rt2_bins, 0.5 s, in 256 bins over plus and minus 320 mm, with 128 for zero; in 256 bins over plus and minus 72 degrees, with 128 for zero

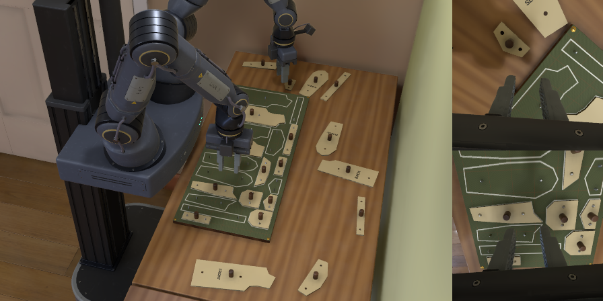R 313 -134 109, 0 0 -100, 100 5 0, 30. L 360 342 70, 3 1 -100, 53 -85 0, 30. Base. Camera 612 -1298 1294, -19 71 -68, 97 26 0

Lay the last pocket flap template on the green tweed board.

0 135 128 134 128 127 124 186 134 143 122 127 130 113 186 128 128 128
